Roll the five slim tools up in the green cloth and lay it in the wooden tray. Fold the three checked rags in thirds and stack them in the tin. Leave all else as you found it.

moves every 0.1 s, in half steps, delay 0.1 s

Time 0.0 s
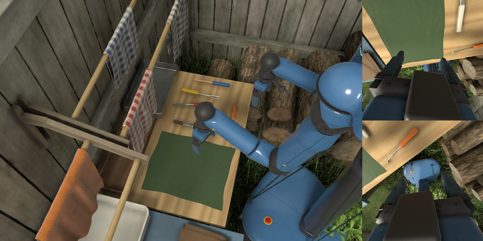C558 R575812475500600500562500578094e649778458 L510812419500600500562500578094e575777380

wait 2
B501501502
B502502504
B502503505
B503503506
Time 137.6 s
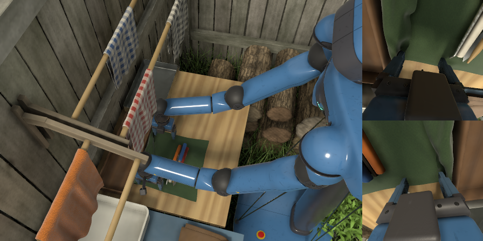C558 R465854453500600500404500528080e543781453 L450854391499600500596501472090e526792367

R519506494 L517506495
R523506493 L521506494
R523504493 L523508493
R523504493 L521508494
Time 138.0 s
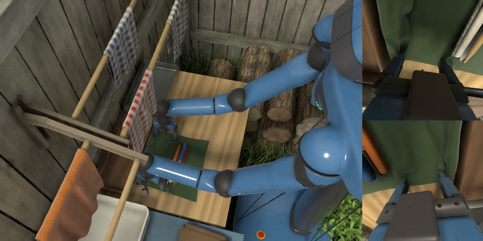C558 R468854452499600500404499528080e548787453 L453854390499600500596501472090e530795366

R521506492 L521506494
R521506494 L521508494
R521506494 L521508494
R523506493 L521508494
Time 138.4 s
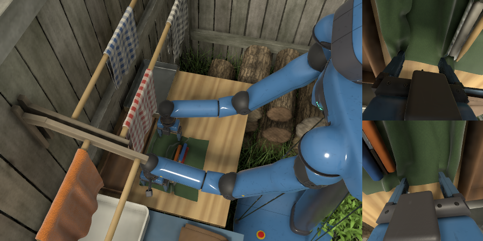C558 R472854451500600500404500528080e551790452 L456854389499600500596501472090e533797365

R517506495 L517508495
hold
L504506499
hold
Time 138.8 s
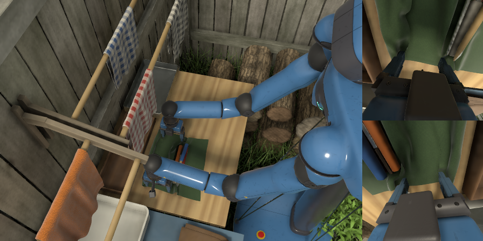C558 R474854450500600500404499528080e554792452 L459854388499600500596501472090e536799364

hold
R502498499500500500496 L502500499500500500493
R502488499501500502492 L502490499501500502490
R500476500501500504500 L500478500501500504490
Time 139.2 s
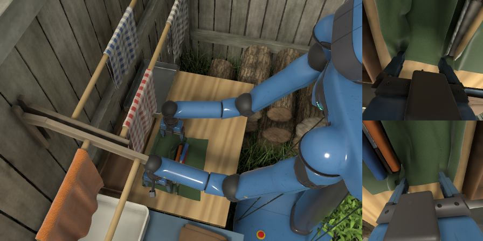C558 R474854450499600500404499528080e555793452 L459854388499600500596501472090e536799364

R500468500502500506490 L499468498502500506490
R501468502502500506500 L499468498502500508484
R499474502502500506495 L498476499502500508485
R493484504502500506500 L492484502502500506500
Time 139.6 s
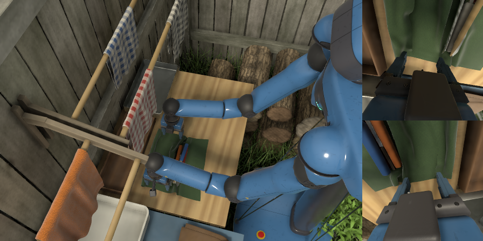C558 R474848451496600501404495528070e557794452 L459848388495600501596505472080e538801364

R487492504502500506495 L487492504501500504480
R481494506502500506500 L477494507502500506500
R478494509502500506495 L469494507502500506495
R476496509502500506500 L467494508502500506500
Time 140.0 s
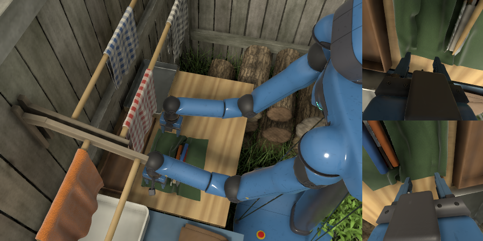C558 R472845452491600503404491528060e557794452 L456846389491600502596510472060e537800364

R474496510502500506495 L469496509501500504495
R479496508 L475498507501500504500
R487498504 L483498505
L492498502
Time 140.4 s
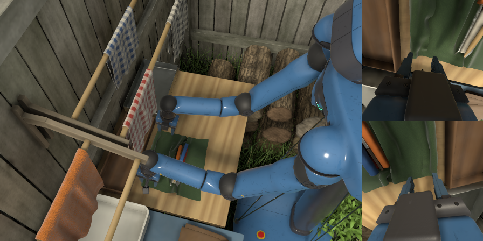C558 R466844454488599504405487528050e553791452 L449845391487599503595513472050e532797365

hold
hold
R501500502
hold
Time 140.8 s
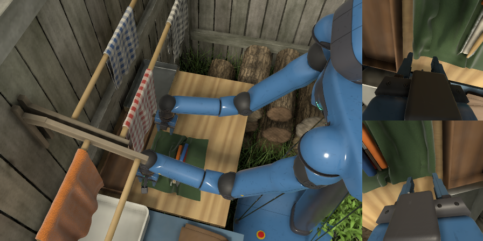C558 R466844454488599504405487528050e553791452 L448845391487599503595514472050e532796365

R498500501500500500494 L500500500500500500495
R494500502 L496502501
R487502504500500500489 L492504500501500498490
R479506506 L486506502501498496500
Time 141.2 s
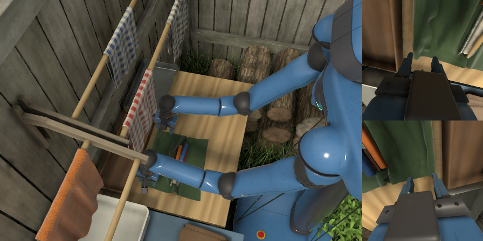C558 R465845454488599504405487528050e551790453 L448845391487599504595513472045e531796366

R473508508498500499489 L482510501499498496496
R475510507 L484512501499500496500
R479510506499500498500 L490512501498500494500
R488514503499500498500 L494512502
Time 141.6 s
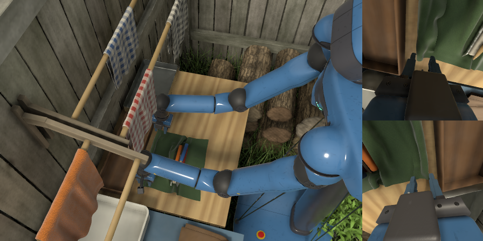C558 R459847456489599503405489528034e545783454 L444848391491600503596510473036e526791367

R496516501499500498500 L498514501499500496500
R500520500 L500518500
R498520501 L500518500499500498500
R498518501499500498500 L500514500499500498500
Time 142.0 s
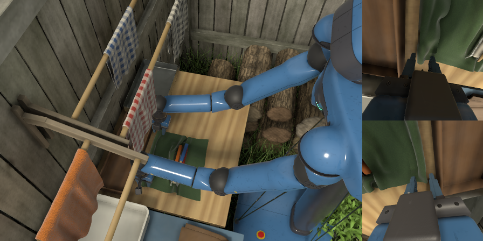C558 R458850456490600502404490528034e543781454 L444851392493600502596507473036e524790367

R498512501 L500510500499500498500
R500504500
R502502499
hold
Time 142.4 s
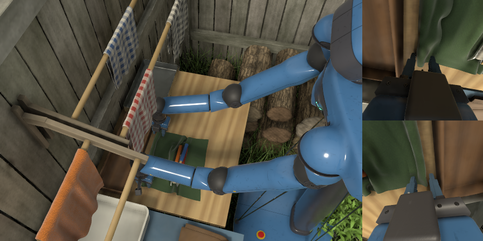C558 R458853456491600502404491528034e541779454 L444853392495600502596506473036e523789367

R502500499500500500492 L500500500500500500491
hold
L500500500
hold
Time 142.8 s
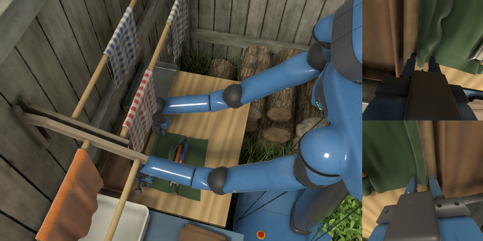C558 R458853456491600502404491528033e542779454 L444853392495600502596506473036e523789368

R500500500
hold
hold
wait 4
L500500500
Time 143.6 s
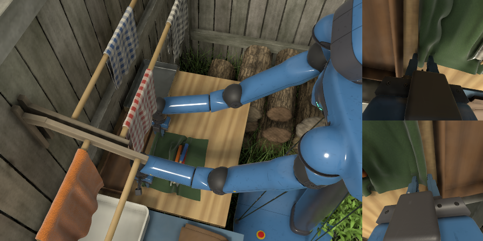C558 R458853456491600502404491528026e541779454 L444854392495600502596506473027e523789367

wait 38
R500500500500500500490 L500500500500500500490
hold
hold
hold
hold
hold
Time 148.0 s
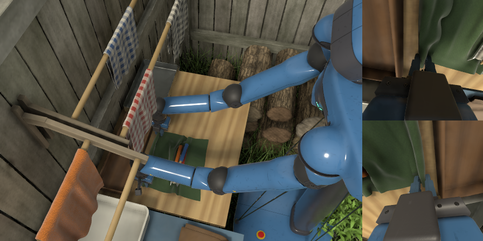C558 R458853456491600502404491528016e541779454 L444854392495600502596505473017e523789368

R502500499500500500493 L500500500500500500492
hold
hold
hold
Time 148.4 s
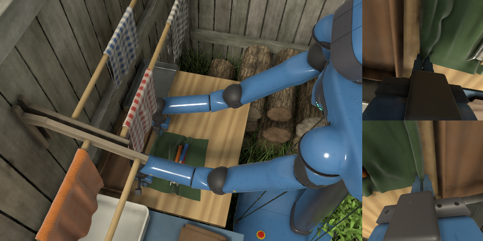C558 R458853456491600502404491528009e542779454 L443854392495600502596505473008e523789368

R500500500500500500495 L502500499500500500495
R500500500500500500495
R502500499
hold
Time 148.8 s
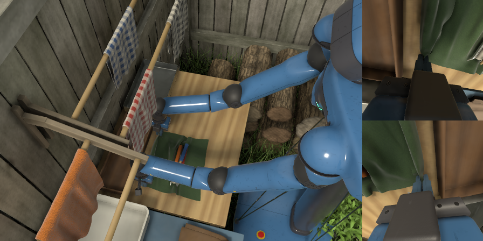C558 R458853456491600502404491528007e542779454 L444854392495600502596506473003e523789367

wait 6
R500502500
hold
hold
R502496501501500502500 L500496500
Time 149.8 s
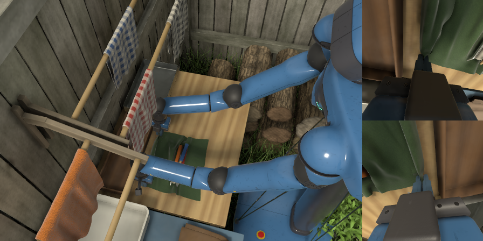C558 R458854456491600502404491528007e542779454 L444854392495600502596506473003e523789367

R504490501501500504500 L502490499501500502500
R506480498502500506500 L504480499502500506500
R505472496502500508500 L506474498502500508500
R508468498502500508500 L508468498503500510500
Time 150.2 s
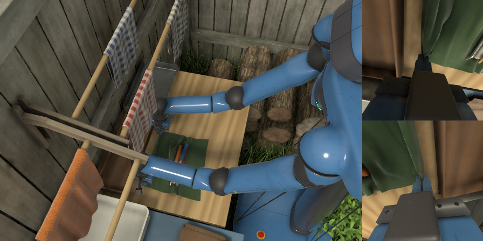C558 R459851456489599503405488528007e545783453 L444852391493600502596507473003e525791367

R510466497503500510500 L510466497503500510500
R510468497503500510500 L510468497503500510500
R510470497503500510500 L508472498503500510500
R512472497503500510500 L512474497503500512500
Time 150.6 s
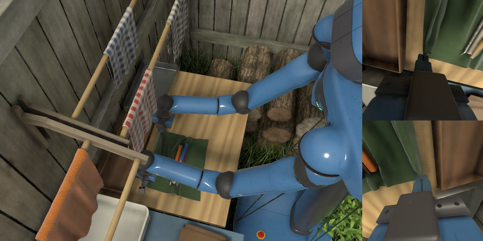C558 R461844455481598505406480527005e553791453 L446844391485599505595516473003e532796365

R515472496503500512500 L513474496504500513500
R519470494504500513500 L517472495504500515500
R521470494504500513500 L519472494505500517500
R522474496504500513500 L521476494504500515500
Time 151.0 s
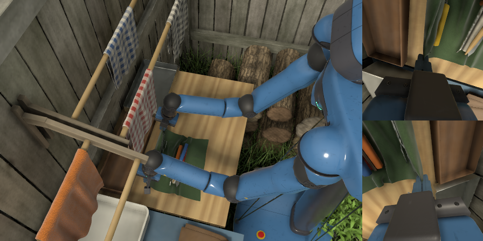C558 R464837454472596507408471527005e560797452 L449838390474596508593527474003e540802363

R519478494503500512500 L519478494504500513500
R515482496503500510500 L513484496503500512500
R510488497 L508490498502500508500
R504494499501500502500 L504494499501500504500
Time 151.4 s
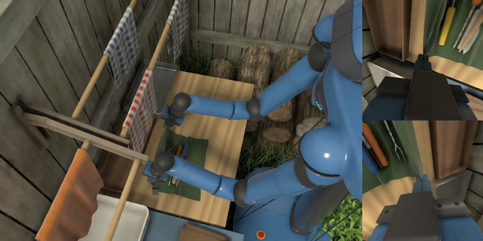C558 R468833453464593510411463526005e566801451 L453834389465593511590537475003e546805361

hold
hold
hold
hold
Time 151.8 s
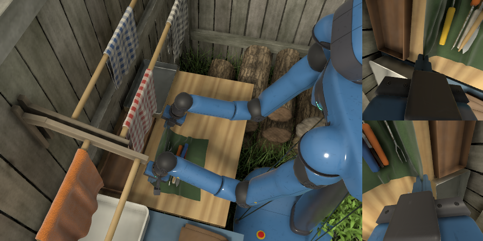C558 R468832453464593510411462526005e566801451 L453833389464593511589537475003e546806361

hold
R508496498501500502500 L506496498501500502500
R515492496502500506500 L513492496502500506500
R525486493502500508500 L525484493502500508500
R535478490503500510500 L535478490503500510500
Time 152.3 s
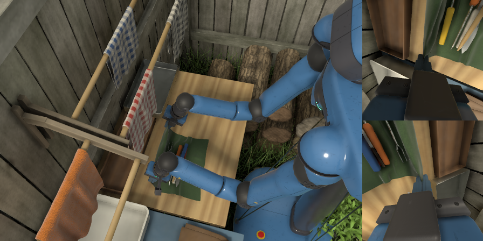C558 R470831453461592510412460526005e570803450 L455832388462592511588540475003e550807359

R542474488503500512500 L540472488504500513500
R547474489506500513500 L546472487504500515500
R549472488506500515500 L546470487504500515500
R546472487504500515500 L545470489504500513500
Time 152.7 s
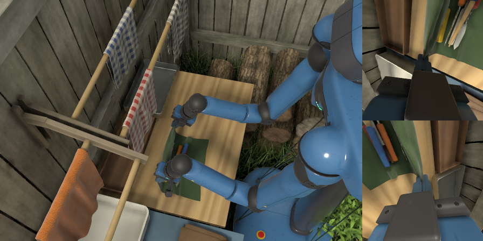C558 R479826450454588513416452524005e578807450 L463827386454588514584548476003e559810357

R542474488504502513500 L543472490503500512500
R536478489503502512500 L536478489503500512500
R527484492502500508500 L525484493503500510500
R517490495501500504490 L517490495502500506500
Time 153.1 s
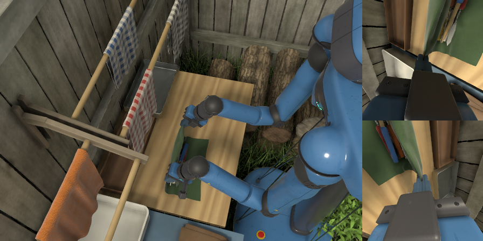C558 R489820447444581516422442523004e591811449 L473821383445582516579557478003e572813353

R508496498501500502500 L508494498
hold
hold
hold
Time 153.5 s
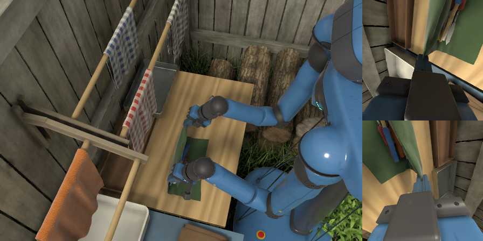C558 R490819447443581516423441523003e592812449 L474820383444581517578559478003e573813353

hold
hold
R492500502 L492500502
R481502506499500498500 L481502506498500499500
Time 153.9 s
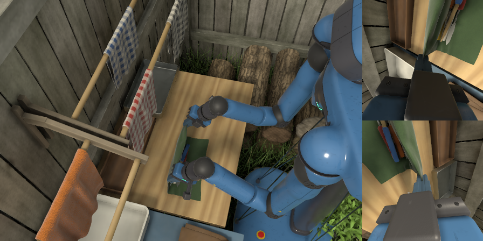C558 R490819447443581516423441523003e592811449 L474820383444581517578559478003e572813353

R465506510 L465506510
R455508511499500496500 L454508513499500496500
R448508513499500496500 L446510514498500494500
R444510516498500494500 L442510515498500494500
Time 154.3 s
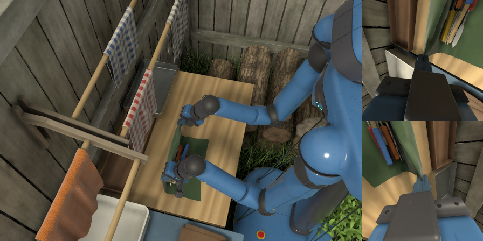C558 R482821449445582516421443523003e586810449 L466821385446582516579557477003e566812355

R446512516498498494500 L444512516499500496500
R450512513498498494500 L450514515499500496500
R454518513498500494500 L456520513498500494500
R458524512498500494500 L458526512498500492500
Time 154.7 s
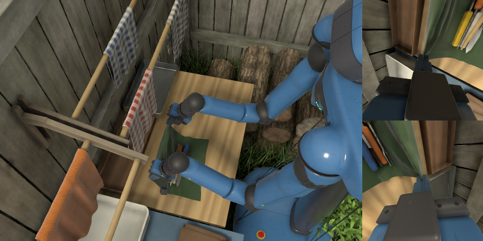C558 R469825453450585514418448523003e572804450 L453825389450585514582552477003e552808359

R462532511498500494500 L460534512498500492500
R464538511498500492500 L462538511498500492500
R467538509498500492500 L467540509498500494500
R471536508498500494500 L473538508498500494500
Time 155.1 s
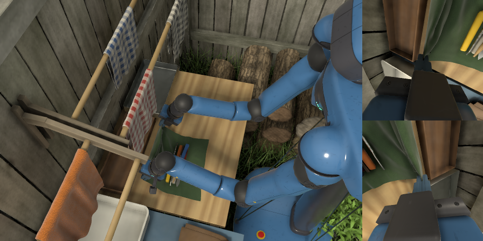C558 R462832455455588513415453524003e567801451 L445832391455588513585547476003e545805361

R477534507499500496500 L477534507
R481532506499500496500 L481530506499500496500
R485528504 L483528505499500496500
R487528504499500496500 L485528504
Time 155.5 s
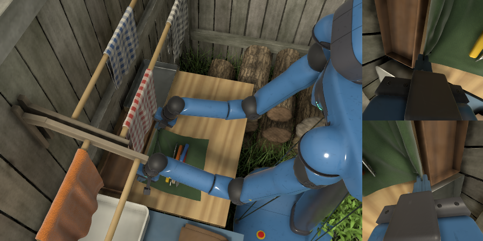C558 R456840456458590512414456525003e560797451 L439841393458590512587544475003e539802363

R488522503 L488520503499500498500
R492514502499500498525 L494514502499500498525
L498506501
R500498500
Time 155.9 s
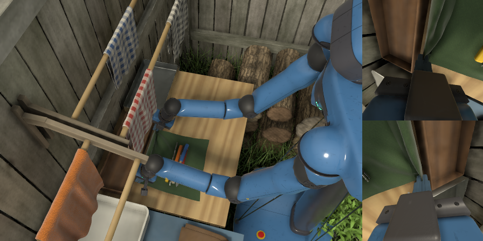C558 R454844457460591512413458525003e558795452 L438845393459591512587542475003e538801363

L500496500
hold
hold
hold
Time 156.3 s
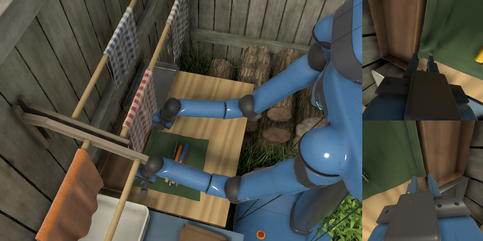C558 R454844457459591512413458525028e558795452 L437844393459590512587543475028e538801363

hold
R500498500 L502498499
R500496500 L502496499
R502494499 L502494499
R504490499 L502490499
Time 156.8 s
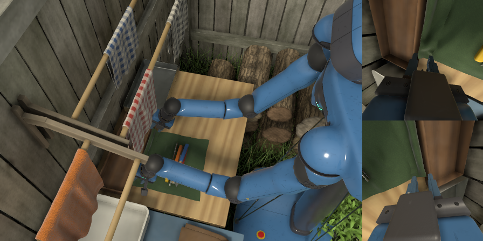C558 R454843457459591512413458525028e558795452 L438844393459590512587543475028e538801363

R506484498 L506482498
R510476497 L508474498
R512470497 L510472497
R510474497 L510476497
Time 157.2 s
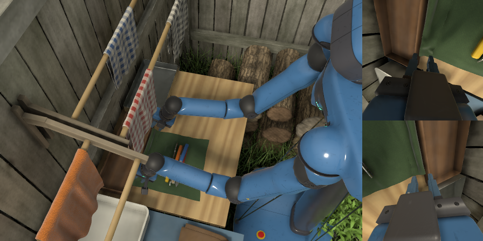C558 R456838456459591512413458525028e559796452 L439839393459590512587543475028e538801363

R508482498 L508482498
R504492499 L504490499
L500496500
hold
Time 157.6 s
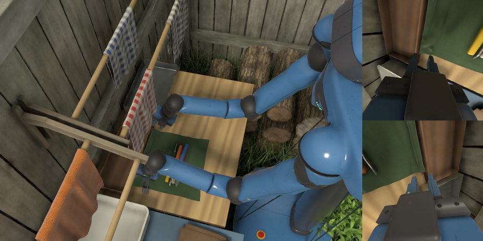C558 R457836456459591512413458525028e560797451 L440836392459590512587543475028e539801363

hold
R508498498 L508500498
R517500493 L518500497499500498500
R530502487499500498500 L534500494
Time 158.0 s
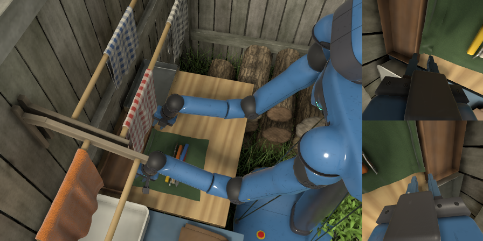C558 R459836456460591512413458525028e561798451 L442836392460591512587542475028e540802363

R541500482499500496500 L546500493499500496500
R554502478499500496500 L558502491
R561502474498500494500 L566502489498500494500
R568504470498500494500 L573504487498500492500
